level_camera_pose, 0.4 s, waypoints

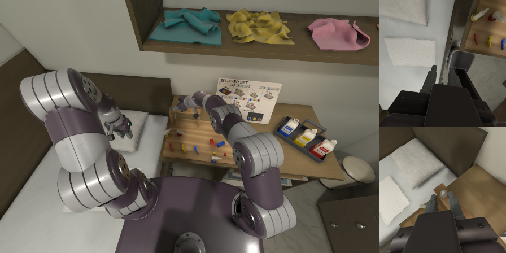R -77 688 606, -57 71 41, 59 1 80, 30. L -312 622 355, 0 100 -1, 99 0 -12, 30. Base. Camera 909, 0 84 55, 100 0 0
R481672402443571541559501580030 L422656339500600499599500488030 B500500500

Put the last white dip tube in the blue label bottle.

R475679406443571541559500581030
